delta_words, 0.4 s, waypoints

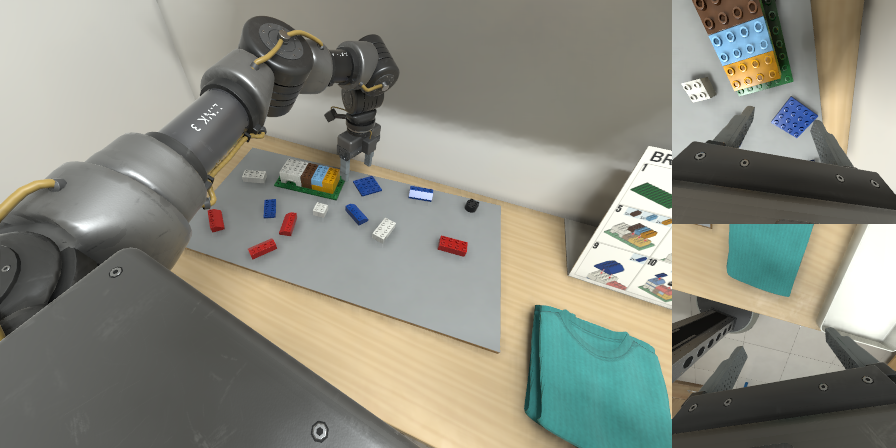R 486 323 -70, 0 100 0, 100 0 10, 110. L 58 527 620, 0 100 -1, 72 1 69, 79. Base. Head 32 51. Camera 607, 0 78 63, 100 0 0

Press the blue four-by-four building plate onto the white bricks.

R right 0 L right 33 down 21 cw 20 B500500500
